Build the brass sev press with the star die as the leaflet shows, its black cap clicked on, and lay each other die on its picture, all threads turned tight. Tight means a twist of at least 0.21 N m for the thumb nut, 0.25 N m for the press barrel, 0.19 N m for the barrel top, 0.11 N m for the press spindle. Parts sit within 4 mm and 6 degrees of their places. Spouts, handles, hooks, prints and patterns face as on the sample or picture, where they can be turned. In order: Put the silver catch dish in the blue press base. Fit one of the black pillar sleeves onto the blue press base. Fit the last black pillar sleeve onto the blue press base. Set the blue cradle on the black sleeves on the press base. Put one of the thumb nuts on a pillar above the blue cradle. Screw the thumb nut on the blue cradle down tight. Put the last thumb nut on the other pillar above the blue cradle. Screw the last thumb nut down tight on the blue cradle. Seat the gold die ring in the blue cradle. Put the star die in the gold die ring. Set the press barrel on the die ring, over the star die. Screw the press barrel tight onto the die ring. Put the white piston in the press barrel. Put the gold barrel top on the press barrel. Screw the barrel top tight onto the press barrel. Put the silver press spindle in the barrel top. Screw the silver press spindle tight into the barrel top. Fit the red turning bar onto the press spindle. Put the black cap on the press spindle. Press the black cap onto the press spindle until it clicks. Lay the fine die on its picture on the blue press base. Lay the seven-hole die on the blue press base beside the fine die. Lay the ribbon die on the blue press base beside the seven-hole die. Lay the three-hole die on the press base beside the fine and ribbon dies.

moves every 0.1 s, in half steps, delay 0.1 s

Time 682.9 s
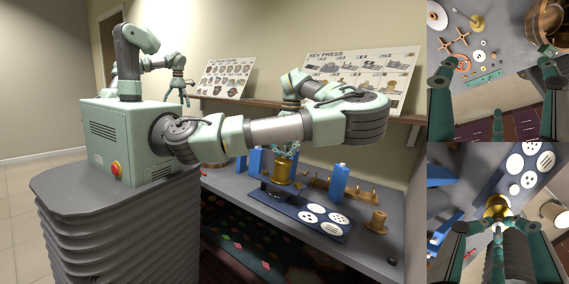C518 R566562412501600500438501421019t500483646i515510646m485509645e573519344 L449536537500600500580500441142t500582647i571459647m429459647e388493508

R500514498498550500500
R500514498498550500500
R500514498500550500500
R500514498500550502500
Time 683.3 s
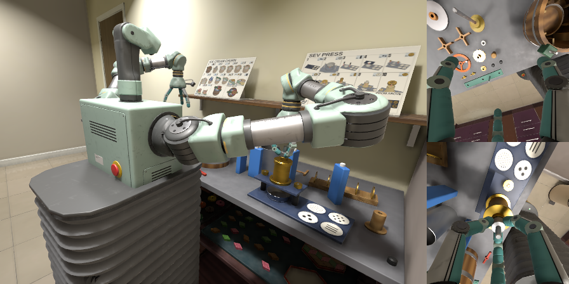C518 R566562412500600500418500443019t500483646i515510646m485509645e573520345 L450536537500600500580500441142t500582647i571459647m429459647e388493508

R500514498500550502500
R500514498498550502500
R500514498498550502500
R500514498498550500500
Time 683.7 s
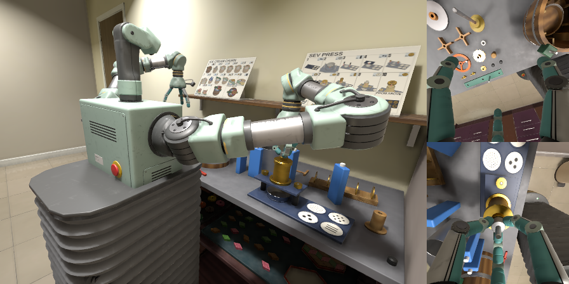C518 R567562412500600500405500469019t500483646i516509646m485509645e574521345 L450536537500600500580500441142t500582647i571459647m429459647e388493508

R500514498500548500500
R500514498500548500500
R500514498500550502500
R500514498498550502500
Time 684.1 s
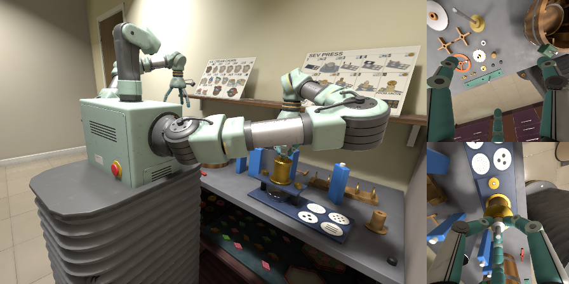C518 R567562412500600500400500497019t500483646i516509646m485509645e574522345 L449536537500600500580500441142t500582647i571459647m429459647e388493508

R500514498498550502500
R498514498498550500500
R498514498500550500500
R498514498500550500500e500504502
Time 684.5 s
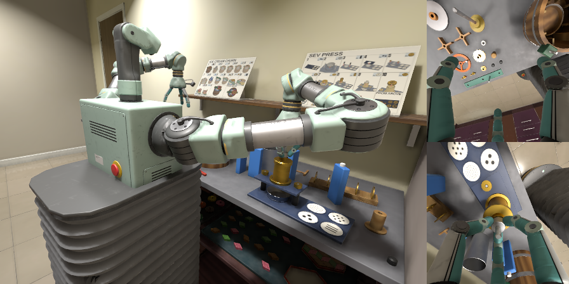C518 R567562412500600500404500527019t500483646i516509646m485509645e574523345 L450536537500600500580500441142t500582647i571459647m429459647e388493508

R500514498500548502500
R500514498500548502500
R500514498500550502500
R498514498498548500500
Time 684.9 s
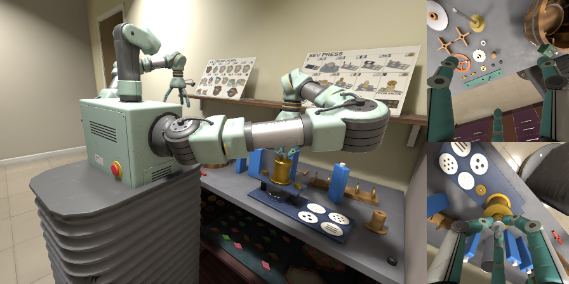C518 R567562413500600501415500553019t500482646i517507646m487510645e574523345 L449536537500600500580500441142t500582647i571459647m429459647e388493508

R498514498498540500500
R497514497498528500500
R497512497500522502500
R497512497500518502500
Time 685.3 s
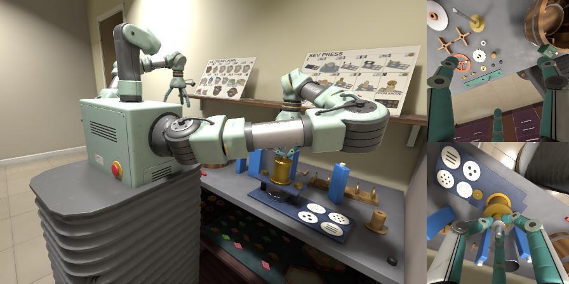C518 R567562413500600500430500572019t500482646i519505646m489511645e574523346 L450536537500600500580500441142t500582647i571459647m429459647e388493508

R500498498500496500500
hold
hold
hold
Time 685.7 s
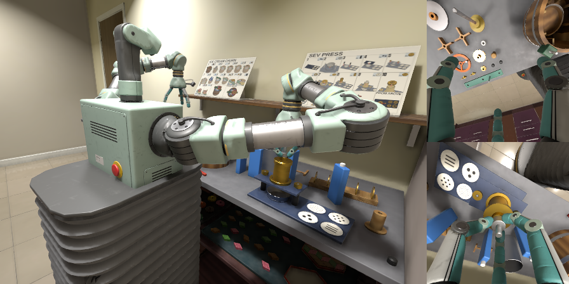C518 R567562413500600500432500573019t500483646i519505646m489511645e574523346 L450536537500600500580500441142t500582647i571459647m429459647e387493508

hold
R497500497t500512495i482492492m512490493
R497500495t500501500i498499500m501499500
Rt500499500i501500500m499501500
Rt500498500i502501500m498501500
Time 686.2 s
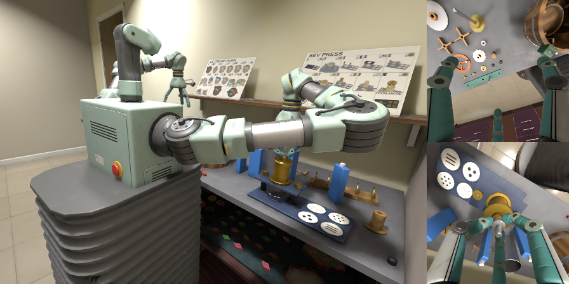C518 R567561413500600500431500572020t500482646i519506647m489511645e574523346 L450536537500600500580500441142t500582647i571459647m429459647e387493508

R497500497t500497499i503502499m498501499
Rt500493500i505504500m493502500
Rt500493500i504506500m490502500
Ri502505500m491501501
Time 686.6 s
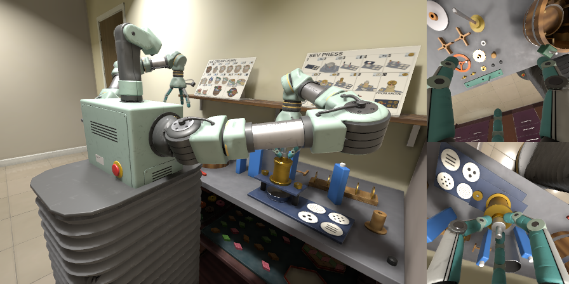C518 R567562412500600500431500573028t500478646i523508647m485514645e574523345 L450536537500600500580500441142t500582647i571459647m429459647e387493508

Rt500499500i499503500m496499501
R498480498t500492500i506505500m492503501
R498452498t500492500i506505500
R492434502500498500500m494503500
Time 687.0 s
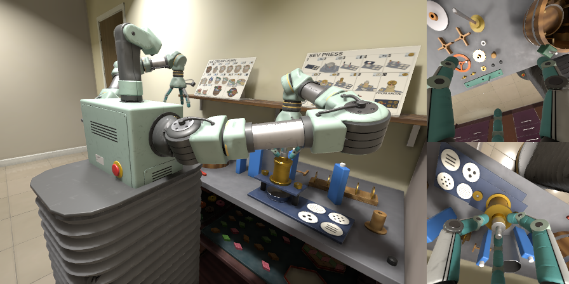C518 R567561412500600500431500573040t500472647i525513647m476514646e574523345 L450536537500600500580500441142t500582647i571459647m429459647e387493508

R485436505
R465452516500494500500
R443466529500490500500
R417480541500486500500
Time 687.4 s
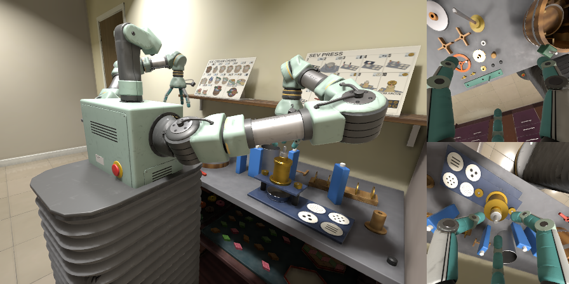C518 R565551413500600500430500572053t500465646i530517647m470517647e573518348 L450536537500600500580500441142t500582647i571459647m429459647e387493508

R397494552498484500500
R384508557498482500500
R380522558498480500500
R381534555500478500500
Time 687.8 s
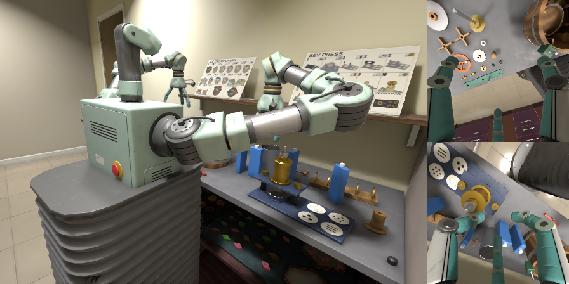C518 R549550422500600499424501565053t500465646i530517647m470517647e574514361 L450536537500600500580500441142t500582647i571459647m429459647e387493508

R385544552500480502500
R387552552500480502500
R389558551498480502500e481526627
R391562553498480500500
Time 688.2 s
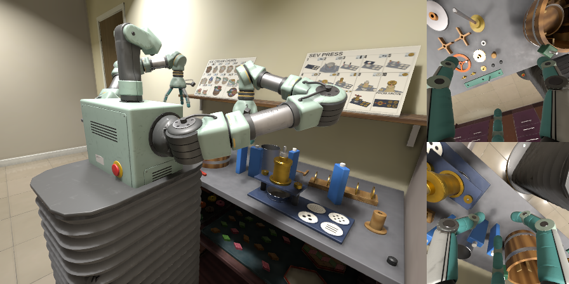C518 R531556430501600499417501556053t500465646i530517647m470517647e574517382 L450536537500600500580500441142t500582647i571459647m429459647e387493508

R393564553500482500500
R395568554500482502500
R400570555502482502500
R402572557502482502500
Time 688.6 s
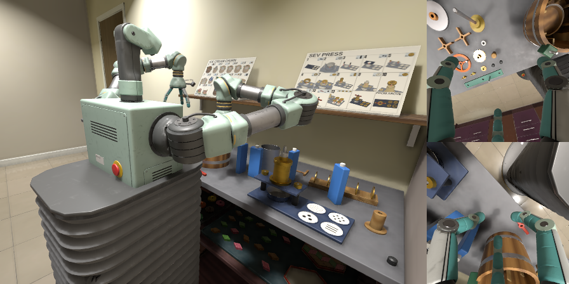C518 R510568441501600498411502545053t500465646i530517647m470517647e568522405 L450536537500600500580500441142t500582647i571459647m429459647e387493508

R407572560502484502500
R413570560502486502500
R423566560502488502500
R438556555504490501500
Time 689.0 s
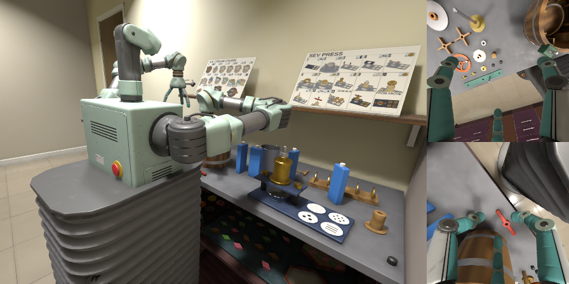C518 R494581452500600499407501536053t500465646i530517647m470517647e557530425 L449536537500600500580500441142t500582647i571459647m429459647e387493508

R452546543
R472528529
R485514514502498502500
R497502503
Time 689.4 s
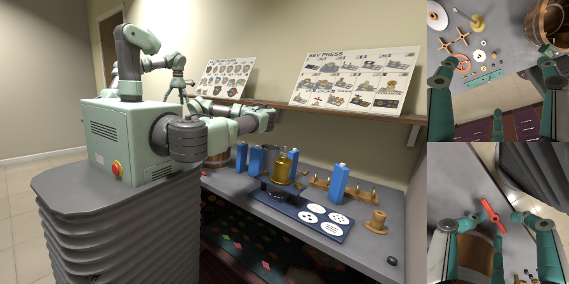C518 R484590461500600500405500532053t500465646i530517647m470517647e549536434 L449536537500600500580500441142t500582647i571459647m429459647e387493508

hold
hold
hold
hold
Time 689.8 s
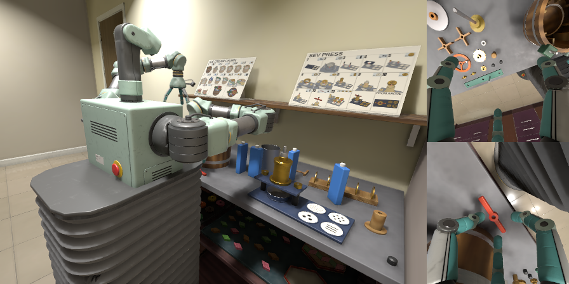C518 R484591461500600501405500531053t500465646i530517647m470517647e548536434 L449536537500600500580500441142t500582647i571459647m429459647e387493508

hold
hold
hold
R503498495
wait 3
R500500498
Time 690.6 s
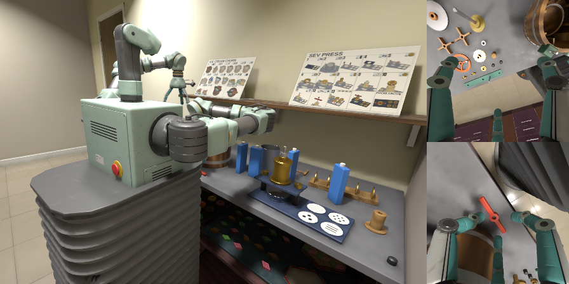C518 R484591461500600501405500531053t500465646i530517647m470517647e549536434 L449536537500600500580500441142t500582647i571459647m429459647e387493508

R503516503
R507536511500500498500
R510556516
R511562520
